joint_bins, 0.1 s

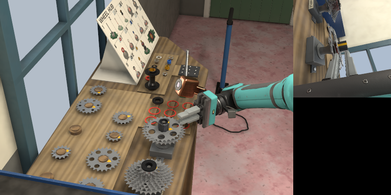R joints 55 2 123 80 103 -37, 514 -272 91, 62 78 0, 0 0 100, 14. Base. Camera 262 747 896, 28 -77 -57, -94 -34 0

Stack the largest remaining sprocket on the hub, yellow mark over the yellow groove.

129 125 121 112 119 134 33 128 128 128
